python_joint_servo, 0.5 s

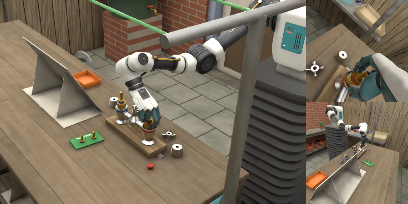R joints 58 14 50 47 -107 -84, 588 -262 121, 0 0 -100, 6 100 0, 40, tips 15 19 124, 24 74 125, 6 75 125, -10 40 65, -21 39 59. Torso joints 400. Base. Camera 1471 617 949, -62 -60 -51, -71 71 2
arm.servo_j([1.006, 0.248, 0.864, 0.817, -1.870, -1.470])
arm.gripper.move(0.040)
arm.move_thumb(0.015, 0.019, 0.124)
arm.move_index(0.024, 0.074, 0.125)
arm.move_middle(0.006, 0.075, 0.125)
arm.move_ring(-0.010, 0.040, 0.065)
arm.move_little(-0.021, 0.039, 0.059)
torso.move(0.400)
base.move(0.000, 0.000, 0.000)

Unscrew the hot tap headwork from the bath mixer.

arm.servo_j([0.663, 0.253, 1.460, 0.639, -1.603, -0.597])
